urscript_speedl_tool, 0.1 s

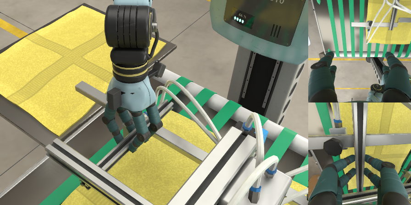R -26 553 462, 2 98 -21, 79 -15 -59, 13, tips 19 -15 130, 19 14 131, -19 15 131, -19 -14 130. L 391 331 381, 0 100 0, -80 0 60, 112, tips 19 66 131, 19 -66 131, -19 -66 131, -19 66 131. Camera 699, 2 70 71, 100 -3 0

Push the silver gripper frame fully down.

speedl(in_tool([0.010, -0.008, 0.055, 0.00, 0.00, 0.00]), a=5) # right
rq_move(255) # right
set_thumb([0.000, 0.000, 0.000]) # right
set_index([0.000, 0.000, 0.000]) # right
set_middle([0.000, 0.000, 0.000]) # right
set_ring([0.000, 0.000, 0.000]) # right
speedl(in_tool([-0.003, 0.001, -0.002, 0.00, 0.00, 0.00]), a=5) # left
rq_move(0) # left
set_thumb([0.000, 0.000, 0.000]) # left
set_index([0.000, 0.000, 0.000]) # left
set_middle([0.000, 0.000, 0.000]) # left
set_ring([0.000, 0.000, 0.000]) # left
